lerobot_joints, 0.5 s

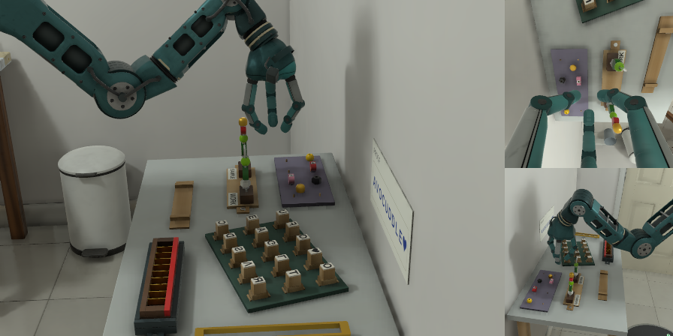R joints -21 35 95 -29 -97 -145, 570 130 140, 4 0 -100, -90 44 -4, 31, tips 0 -23 153, 21 12 153, -20 12 153. Torso joints 631. Base. Camera 595 -1143 601, -5 92 -40, 100 4 -3
{"j1.pos": -21.2, "j2.pos": 35.1, "j3.pos": 95.0, "j4.pos": -29.4, "j5.pos": -97.2, "j6.pos": -144.9, "grip.pos": 21, "thumb_x.pos": 0.0, "thumb_y.pos": -23.4, "thumb_z.pos": 153.1, "index_x.pos": 20.7, "index_y.pos": 12.0, "index_z.pos": 152.9, "middle_x.pos": -20.2, "middle_y.pos": 11.7, "middle_z.pos": 152.6, "t1.pos": 631.1, "forward.pos": 0.0, "left.pos": 0.0, "turn_left.pos": 0.0}

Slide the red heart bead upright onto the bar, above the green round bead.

{"j1.pos": -25.3, "j2.pos": 44.9, "j3.pos": 62.4, "j4.pos": -32.0, "j5.pos": -77.3, "j6.pos": -130.4, "grip.pos": 21, "thumb_x.pos": 0.0, "thumb_y.pos": -23.5, "thumb_z.pos": 153.1, "index_x.pos": 20.8, "index_y.pos": 12.0, "index_z.pos": 152.9, "middle_x.pos": -20.8, "middle_y.pos": 12.1, "middle_z.pos": 152.6, "t1.pos": 631.1, "forward.pos": -0.1, "left.pos": 0.0, "turn_left.pos": 0.0}
